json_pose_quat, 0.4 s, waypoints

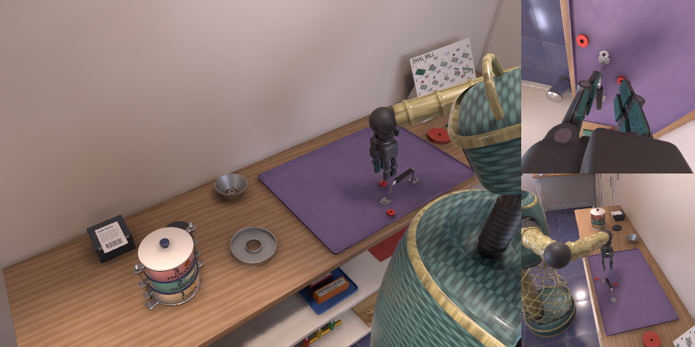R 525 -460 151, -6 -24 -97, 98 -22 0, 36. Base. Camera -46 583 1087, 59 -49 -65, -65 -76 -3
{"arm": {"position": [0.525, -0.460, 0.151], "rotation": [0.076, 0.775, 0.620, -0.097], "gripper": 0.036}, "base": [0.000, 0.000, 0.000]}

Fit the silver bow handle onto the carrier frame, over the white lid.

{"arm": {"position": [0.498, -0.569, 0.132], "rotation": [0.102, 0.707, 0.691, -0.109]}}
